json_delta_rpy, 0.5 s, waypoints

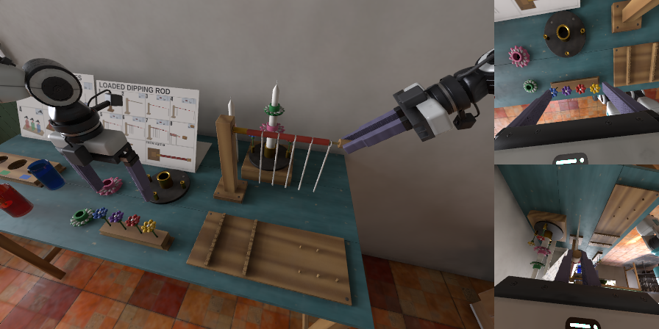R 586 -135 255, 0 70 -71, -100 1 0, 21. L 395 383 170, 0 0 -100, 0 -100 0, 128. Base. Camera 151 18 553, 71 16 -68, 22 -98 0

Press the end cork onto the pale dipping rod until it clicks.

{"right": {"position": {"x": 0.5, "y": 19.3, "z": 0.0}, "grip": 0.00}, "left": {"position": {"x": 0.0, "y": 0.2, "z": -0.1}}}
